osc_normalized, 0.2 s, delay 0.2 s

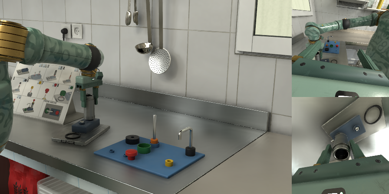R 555 -61 123, 0 0 -100, -100 9 0, 54. L 399 148 351, -5 -100 -7, -99 6 -12, 110. Base. Camera -638 -1153 546, 80 54 -24, 56 -83 1

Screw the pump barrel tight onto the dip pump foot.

[-0.004, 0.000, -0.001, 0.000, 0.000, 0.614, 0.01, 0.000, 0.000, 0.000, 0.000, 0.000, 0.000, -1.00, 0.000, 0.000, 0.000]
